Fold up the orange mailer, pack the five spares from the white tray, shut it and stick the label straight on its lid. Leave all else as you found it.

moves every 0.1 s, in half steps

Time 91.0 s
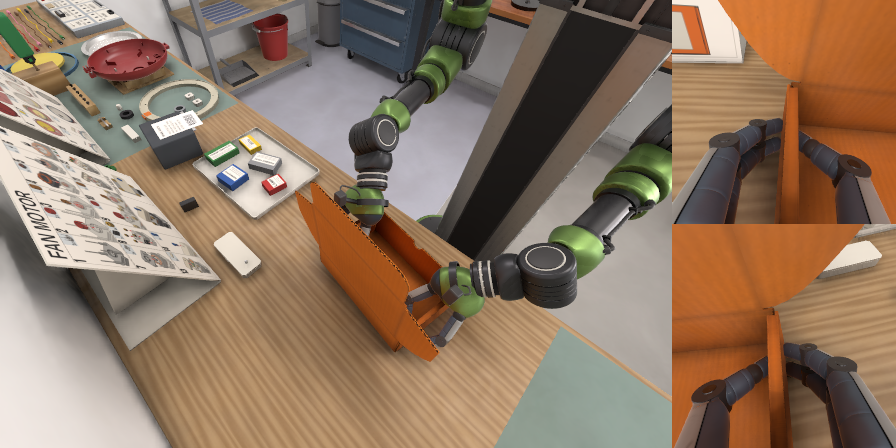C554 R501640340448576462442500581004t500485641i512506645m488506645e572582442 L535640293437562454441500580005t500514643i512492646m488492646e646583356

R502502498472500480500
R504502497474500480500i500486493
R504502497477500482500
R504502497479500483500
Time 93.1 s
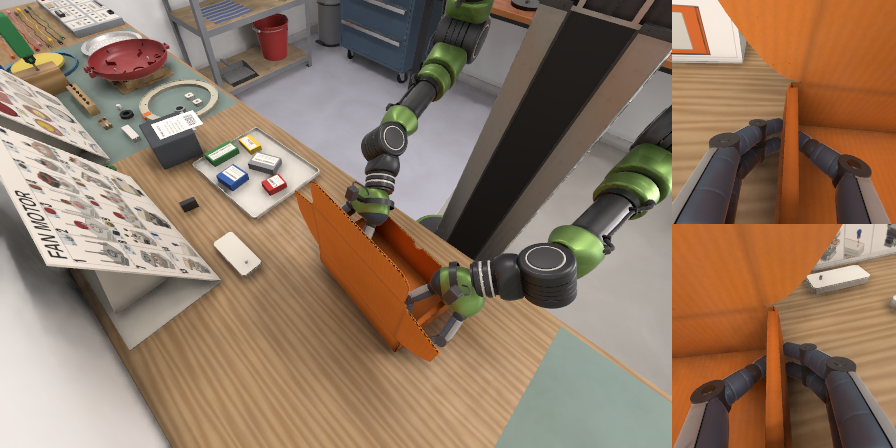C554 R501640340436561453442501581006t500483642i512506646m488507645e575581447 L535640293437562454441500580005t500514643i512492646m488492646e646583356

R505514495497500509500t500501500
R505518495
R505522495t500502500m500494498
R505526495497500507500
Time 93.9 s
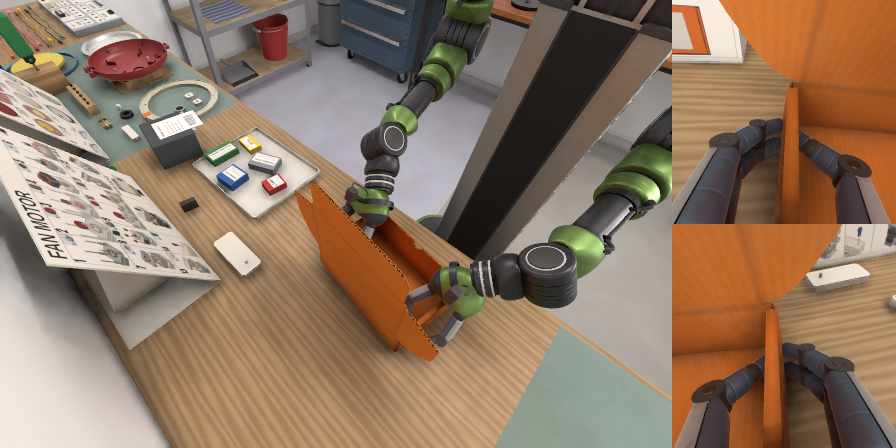C554 R501640341436562455441499581005t500483643i512505646m488505646e574581447 L535640293437562454440500580005t500514643i512492646m488492646e645583356

hold
hold
Ri500491496
R507526493t500504499i500493497m500494498 L497510505t500495498i500507497m500506497
R507512491489502504500t500501499i500498499m500498499 L497504505t500498499i500502499m500502499
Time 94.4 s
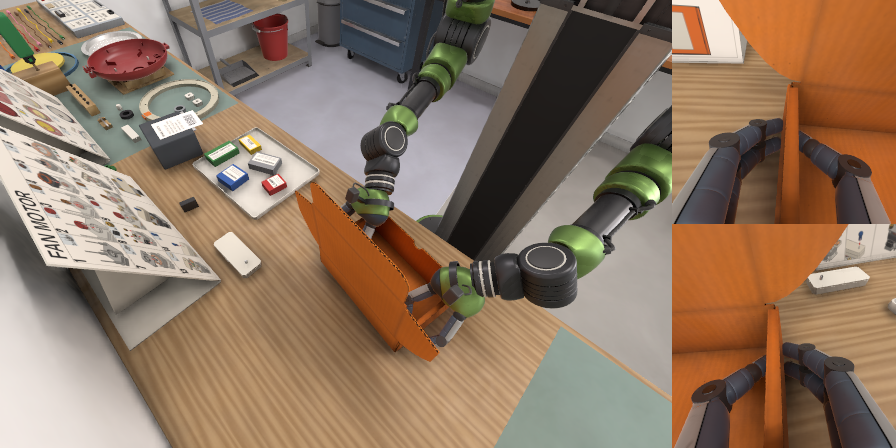C554 R501640341436562455441497580005t500483643i512505646m488505646e574581447 L535640293437562454440500580005t500514643i512492646m488491646e645583356

R506496489489500504500t500499500i500501500m500501500 L496496503t500501500i500499500m500499500
R508488488490500502500t500498500i500502500m500502500 L498490502495500505500t500502500i500498500m500498500
R508478488492498501500t500497500i500503500m500503500 L499480504496500503500t500503500i500497500m500497500
R511460494503498495500t500495500i500503499m500503499 L504464510507500491500t500504500i500496500m500496500
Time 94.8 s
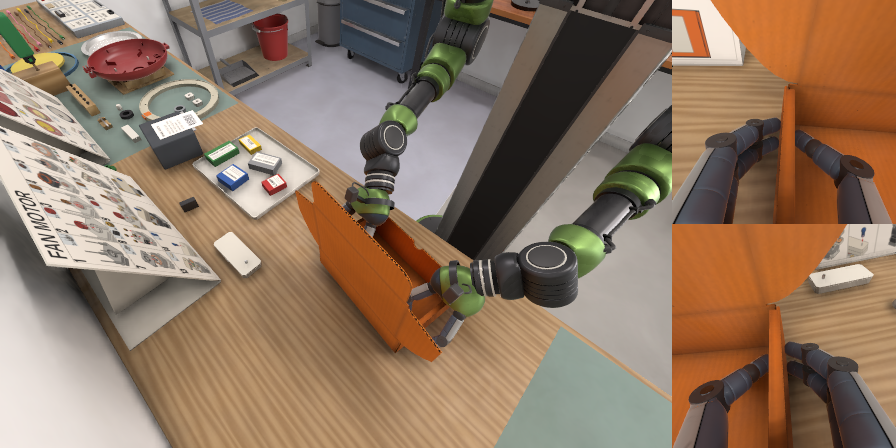C554 R502639339438563454441500580012t500480643i512510647m488510647e574581447 L535639293437562453441500581012t500517643i512488646m488487647e646583357

R517444503513498482500t500486502i500515499m500515499 L513446514517500479500t500514502i500483500m500484500
R525428514525500467500t500484502i500524499m500525499 L521430519526500465500t500516502i500480499m500480499
R530422523533500456500t500489502i500524499m500524499 L530422521533500456500t500512501i500480499m500480499
R531420525540502449500t500497501i500512500m500512500 L532422523538498447500i500491500m500491500
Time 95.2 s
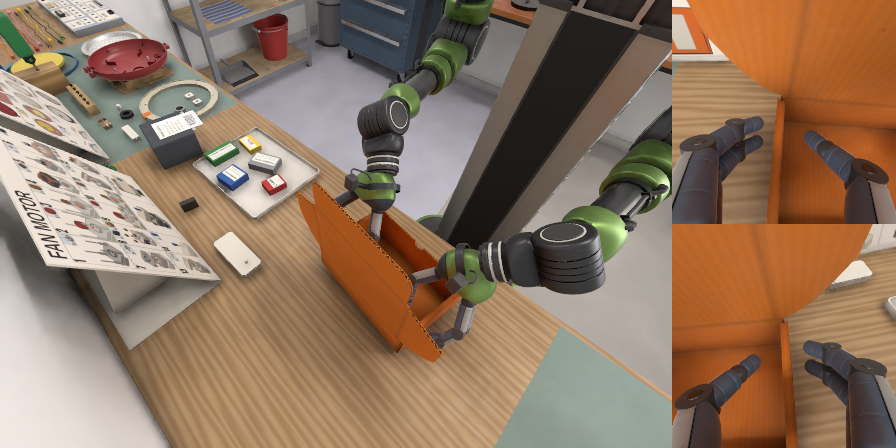C554 R506629341450577461440501580050t500466645i512532646m488532646e574581447 L538629297448577463441499581047t500531645i512467646m488468646e646583356

R532426523543502446500t500502501i500502501m500502501 L531426525539498443500t500501500i500499500m500499500
R532442511545502444500i500498501 L520442531541498440500
R534460496545502444500m500498501 L506458535542498440500
R533482478543502444500 L488482539541500442500
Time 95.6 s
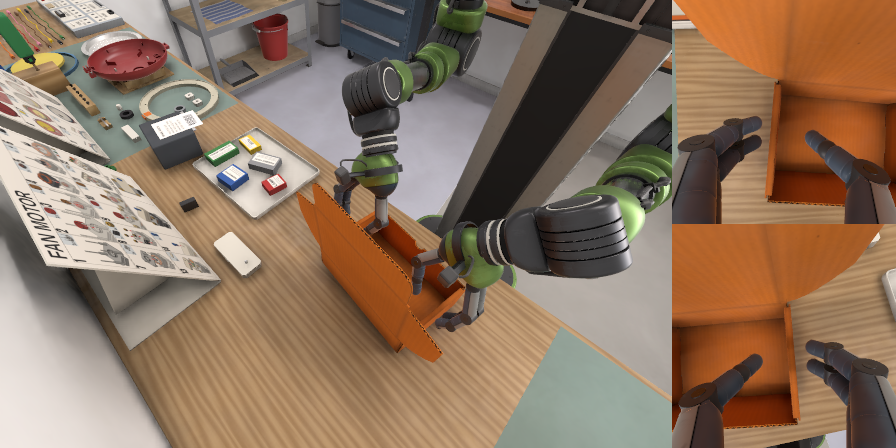C554 R511621342475595480440501580047t500468646i512532647m488532647e567583437 L541621302474595481441499580047t500532645i512468646m488468646e636583349

R529498467540500449500 L476498537538500447500
R519504470530500462500 L476504528528500461500
R511504482
L496500511
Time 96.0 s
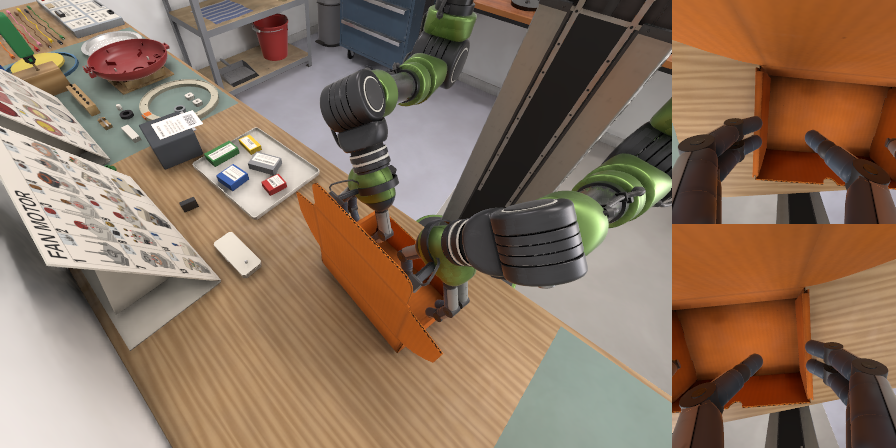C554 R514622338494600495440500580046t500468646i512531647m488532647e558583424 L538622306494600495440500580046t500532645i512468646m488469646e624582341

hold
hold
hold
R500500500
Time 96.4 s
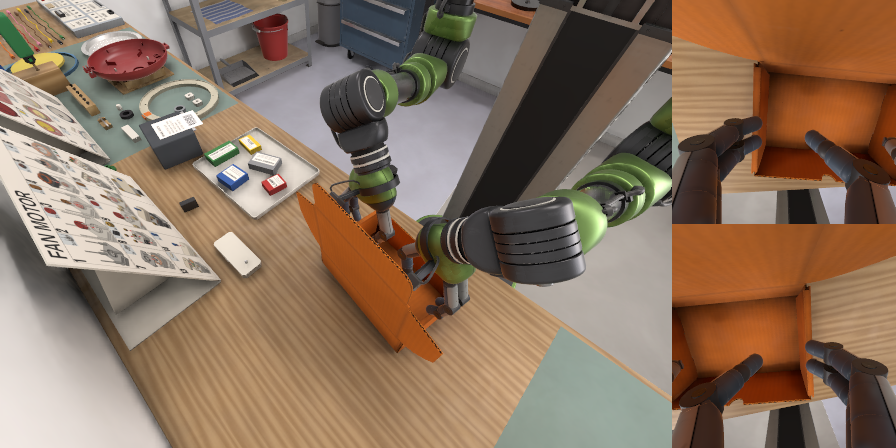C554 R515622338494600496440500580046t500468646i512531647m488532647e557583423 L538621307494600496440500580046t500532645i512468646m488469646e623582341

hold
L500502498
L502502500
hold
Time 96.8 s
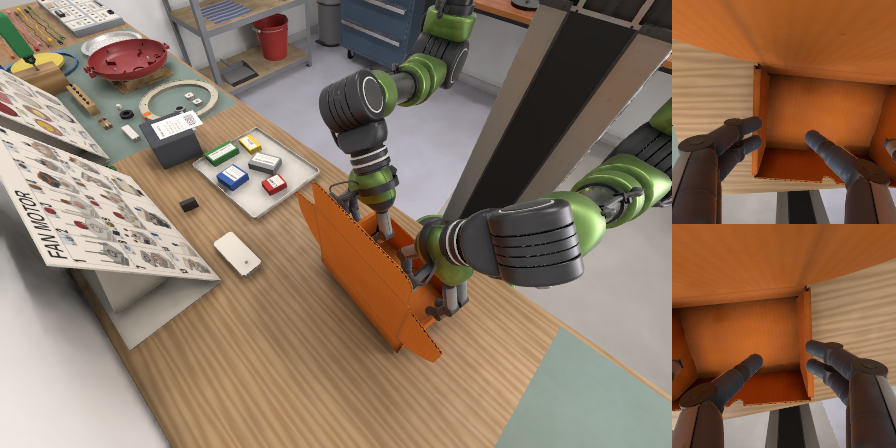C554 R515622338494600496440500580046t500468646i512531647m488532647e557583423 L538622306494600496440500580046t500532645i512468646m488469646e623582340

hold
L502500500
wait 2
R502516500 L504516501
R504530499500498500500 L506530501500498500500
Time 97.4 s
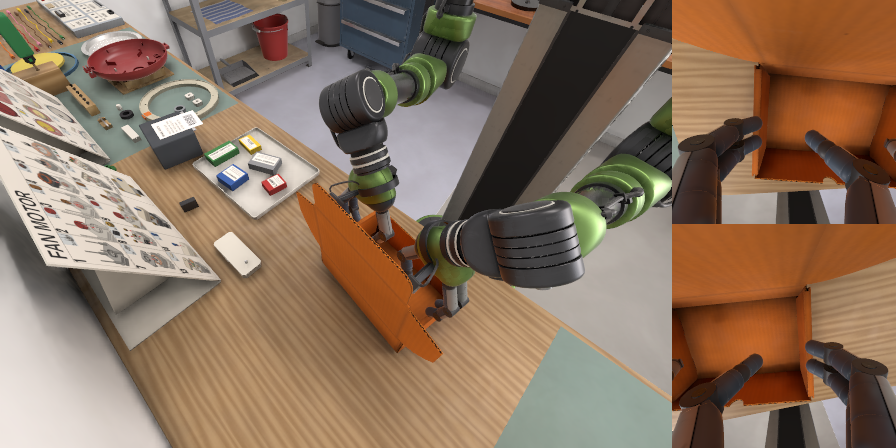C554 R515622338494600496441500580046t500468646i512531647m488532647e557583423 L538622306494600496440500580046t500532645i512468646m488469646e623582340

R504540501 L508540501
R504536501 L506536501
R502532502 L504530501i500501501
R502534502 L502532502
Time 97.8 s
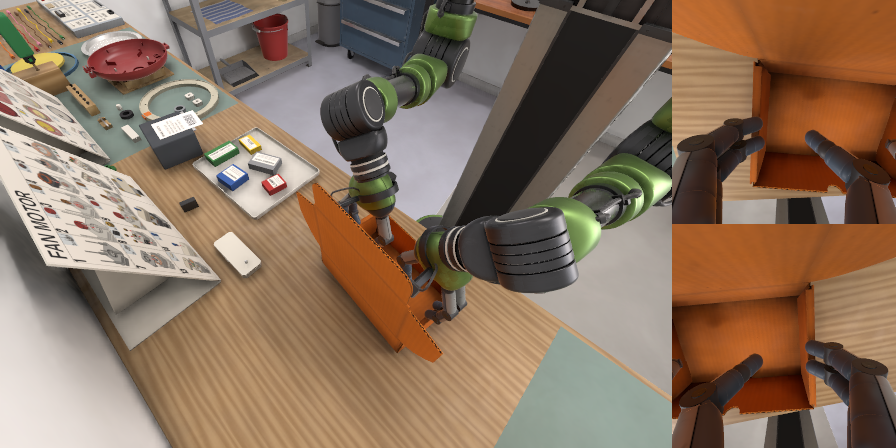C554 R515625338494600496440499580046t500468646i512531646m488531645e557582423 L538626306494600495440501580044t500532645i512469645m488472645e624581341

L504530501m500496502
Rm500501503 Li500499502m500495502
Li500499503m500494503
Rm500502504 Lm500493503
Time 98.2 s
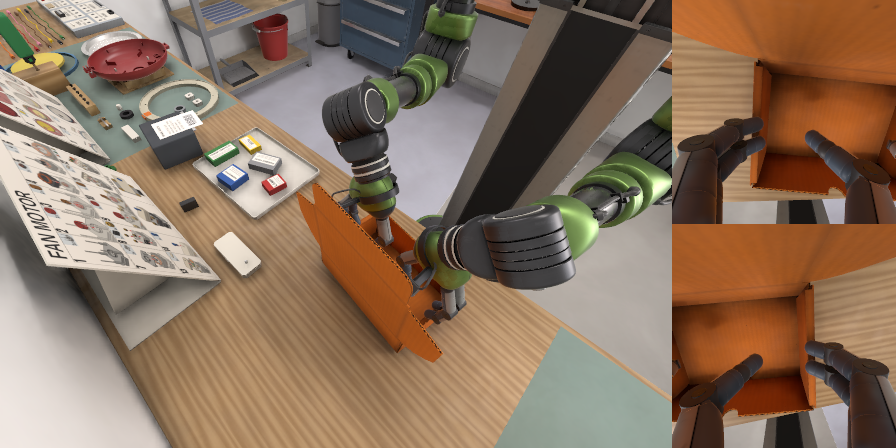C554 R515626338493600497440498580045t500468646i512531646m488530644e557582423 L538626306495600493440502580043t500532645i512470645m488473645e624582341

Lm500492503
Rm500502505 Li500498503m500491503
R502522502i500501502 L504524501i500497504m500490504
R499486506495502497500m500503505 L504496499m500489504
R495450517495506497500m500503505 L508466497507500503500m500488504
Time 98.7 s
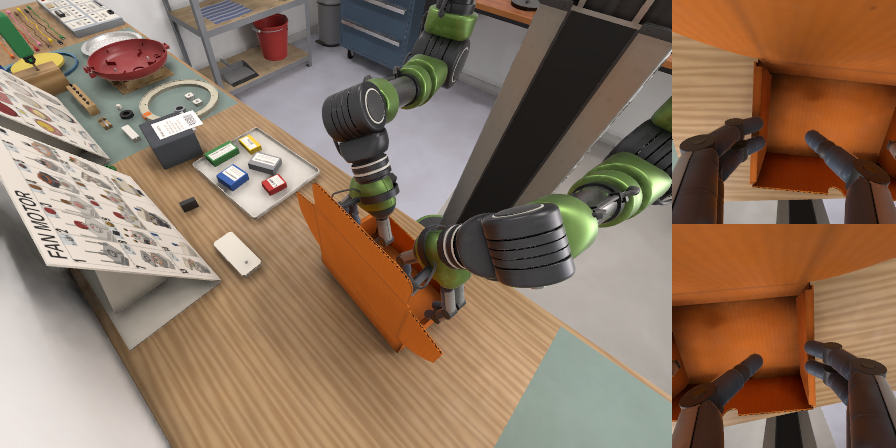C554 R515625338493600498440497580045t500468646i512531647m488529646e557583423 L538626306495600493440502580044t500532645i512469646m488472647e624582341

R480436548496518499500i500501500m500504504 L521442482504500510500
R463434581496530501500i500500499m500503501 L537424465499500518500m500490501
R451456614496540503500m500499498 L557428452495498527500i500501498m500500498
R441480628497544505500m500498497 L569442441491498532500i500502498m500506498
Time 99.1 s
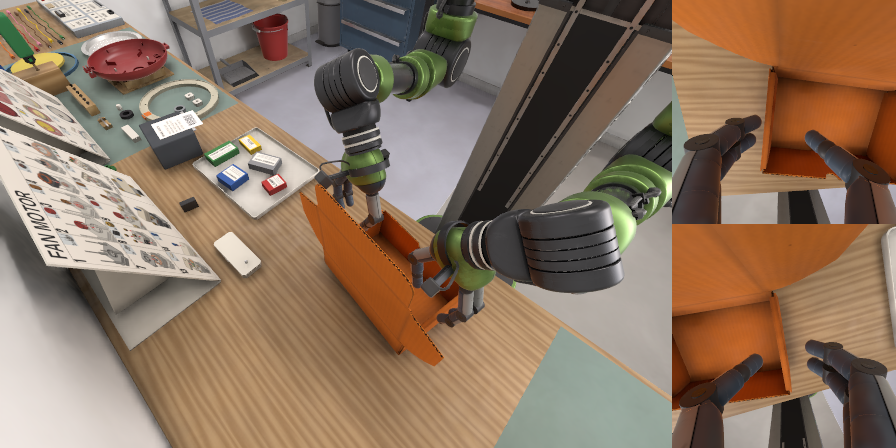C554 R510617347493600497450499586047t500468646i512531647m488533649e560583428 L542617302488599494440498580050t500532645i512467649m488462649e627582342

R429498628499546506500 L574458433490498536500m500507498
R420506623501548506500 L574470424488498537500
R410510617501548506500 L576476422488498537500
R404510614501548506500 L574478424488496535500
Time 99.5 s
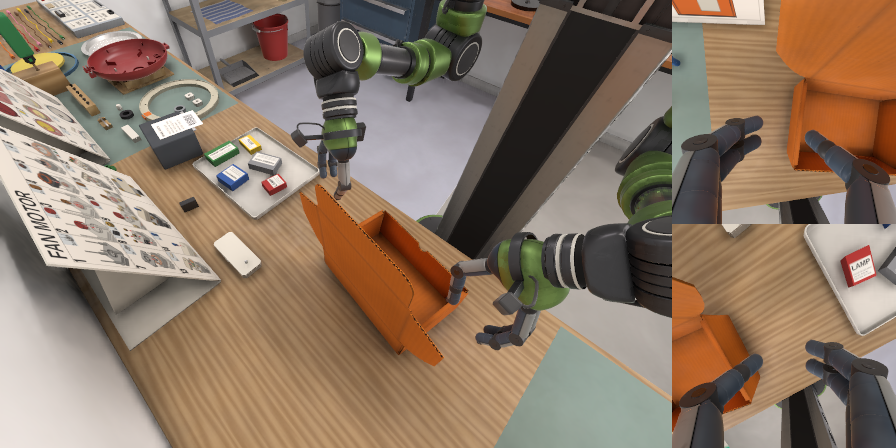C554 R499617366490599498472500596046t500468646i512531647m488531647e567583434 L553611291469594489440490579046t500532645i512469647m488468647e635583346

R399510611501548508500 L556482446490498526500
R397510609501548508500
R392510606501548506500
R390510602501548506500
